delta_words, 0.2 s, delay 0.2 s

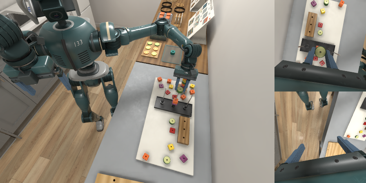R -307 367 275, 0 100 0, 98 0 18, 110. L 229 588 436, -11 93 -36, -96 0 28, 34. Base. Camera 1659, -1 81 58, 100 1 0

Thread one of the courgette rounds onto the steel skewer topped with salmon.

R right 0 L down 37 tipaway 0 close 5 B500500500
